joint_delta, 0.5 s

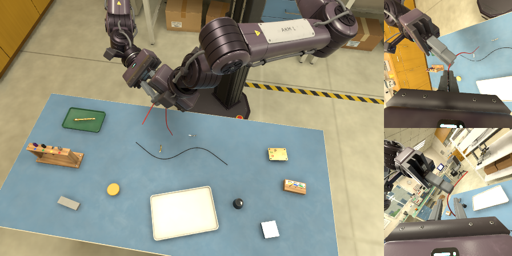R joints 81 -5 -126 55 31 24 -39, 538 293 336, 0 99 -13, 75 -9 -66, 27. L joints 61 66 -48 86 -79 12 136, 561 320 354, 28 -50 -82, -40 71 -58, 2. Torso joints 881. Camera 719 678 895, -30 -38 -88, -81 59 2

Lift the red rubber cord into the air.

R500500500500500500500473 L500500500500500500500501
